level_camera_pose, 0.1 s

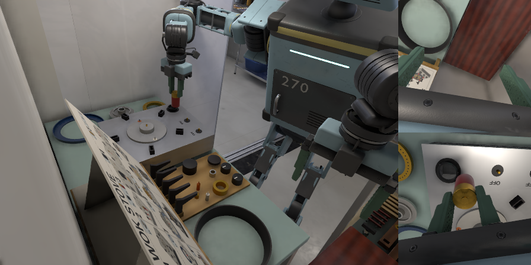R -55 444 857, 1 100 0, 78 -1 -63, 32. L 257 328 296, 0 100 0, 75 0 -66, 110. Base. Camera 1426, 4 59 81, 100 -8 0
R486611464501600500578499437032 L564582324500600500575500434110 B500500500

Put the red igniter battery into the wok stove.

R483613472501600501577500437022
